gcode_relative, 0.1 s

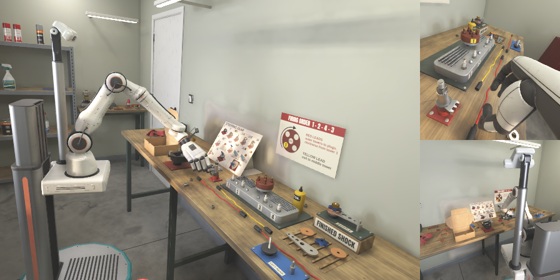R 718 -83 83, 36 1 -93, 31 -94 11, 22, tips 24 36 155, 24 97 157, 9 62 106, -14 57 94, -30 55 85. Base. Camera 338 -1469 681, 26 93 -27, 96 -25 8

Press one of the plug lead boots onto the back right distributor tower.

G4 P0
